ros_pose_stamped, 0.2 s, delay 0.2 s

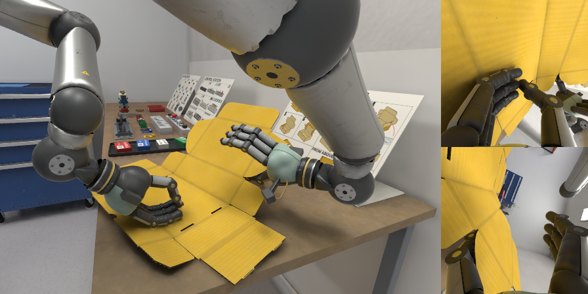R 580 -177 119, -7 100 -2, -46 -1 89, 106, tips 0 -63 145, 23 61 147, 0 61 147, -23 61 147. L 430 -114 20, 73 -24 -63, 61 -19 77, 0, tips 0 15 144, 23 3 143, 0 2 142, -23 2 144. Base. Camera 148 -485 310, 73 62 -31, 65 -76 3
right_pose: {position: {x: 0.5796, y: -0.1767, z: 0.1189}, orientation: {x: -0.193, y: 0.688, z: 0.684, w: 0.145}}
right_gripper: {position: 0.1062}
right_thumb: {thumb_x: 0.0000, thumb_y: -0.0632, thumb_z: 0.1451}
right_index: {index_x: 0.0230, index_y: 0.0612, index_z: 0.1467}
right_middle: {middle_x: 0.0000, middle_y: 0.0607, middle_z: 0.1470}
right_ring: {ring_x: -0.0230, ring_y: 0.0612, ring_z: 0.1471}
left_pose: {position: {x: 0.4298, y: -0.1144, z: 0.0199}, orientation: {x: 0.728, y: 0.536, z: 0.249, w: 0.347}}
left_gripper: {position: 0.0000}
left_thumb: {thumb_x: 0.0000, thumb_y: 0.0151, thumb_z: 0.1445}
left_index: {index_x: 0.0230, index_y: 0.0034, index_z: 0.1430}
left_middle: {middle_x: 0.0000, middle_y: 0.0019, middle_z: 0.1423}
left_ring: {ring_x: -0.0230, ring_y: 0.0022, ring_z: 0.1436}
base: {forward: 0.0000, left: 0.0000, turn_left: 0.000}

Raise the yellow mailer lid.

right_pose: {position: {x: 0.5387, y: -0.1797, z: 0.1209}, orientation: {x: -0.389, y: 0.631, z: 0.623, w: 0.250}}
right_gripper: {position: 0.0914}
right_thumb: {thumb_x: 0.0000, thumb_y: -0.0582, thumb_z: 0.1461}
right_index: {index_x: 0.0230, index_y: 0.0615, index_z: 0.1467}
right_middle: {middle_x: 0.0000, middle_y: 0.0604, middle_z: 0.1469}
right_ring: {ring_x: -0.0230, ring_y: 0.0614, ring_z: 0.1471}
left_pose: {position: {x: 0.4323, y: -0.1154, z: 0.0072}, orientation: {x: 0.723, y: 0.536, z: 0.256, w: 0.352}}
left_gripper: {position: 0.0040}
left_thumb: {thumb_x: 0.0000, thumb_y: 0.0128, thumb_z: 0.1435}
left_index: {index_x: 0.0230, index_y: -0.0035, index_z: 0.1459}
left_middle: {middle_x: 0.0000, middle_y: -0.0097, middle_z: 0.1463}
left_ring: {ring_x: -0.0230, ring_y: -0.0033, ring_z: 0.1462}
base: {forward: 0.0000, left: -0.0002, turn_left: 0.000}
